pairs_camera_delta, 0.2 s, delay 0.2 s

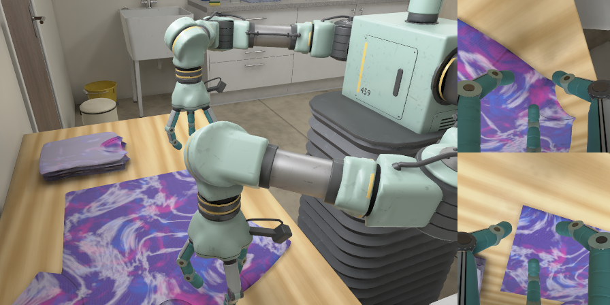R -88 -33 886, 1 88 48, 14 48 -87, 66, tips 0 -41 147, 35 21 147, -35 21 147. L -12 209 577, 0 87 49, 36 45 -81, 57, tips 0 36 146, 32 -19 146, -32 -19 146. Base. Camera 509, 0 -87 -49

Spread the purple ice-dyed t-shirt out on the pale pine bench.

R: position x=-50 y=+33 z=+26 rotation rx=-0.3 ry=-7.5 rz=-3.8 grip=-19 thumb thumb_x=+0 thumb_y=+11 thumb_z=-2 index index_x=-13 index_y=-8 index_z=-3 middle middle_x=+13 middle_y=-8 middle_z=-3 | L: position x=+2 y=+9 z=+5 grip=-17 thumb thumb_x=+0 thumb_y=-2 thumb_z=+0 index index_x=-1 index_y=+2 index_z=+0 middle middle_x=+1 middle_y=+2 middle_z=+0
